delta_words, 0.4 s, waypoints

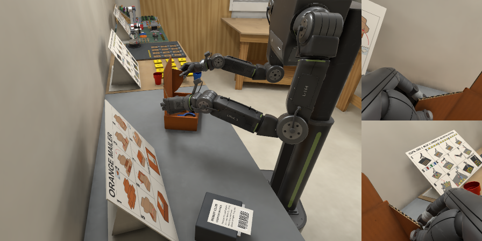R -4 493 1127, -69 41 -60, -66 -3 75, 0, tips 14 35 104, 16 46 105, 1 45 105, -10 45 101, -23 41 92. L -59 493 861, -35 42 84, 92 2 38, 0, tips 13 -35 103, 18 -46 106, 4 -46 105, -10 -47 102, -24 -41 91. Base. Camera 1463, 0 57 82, 100 1 0

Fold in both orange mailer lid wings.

R left 2 down 5 near 5 ccw 1 tipright 1t502529484i500481491m503490495r500498500 L right 18 down 1 away 21 tipaway 1 open 1t500502500i501499499m500498500r500497500l500497500 B500501499
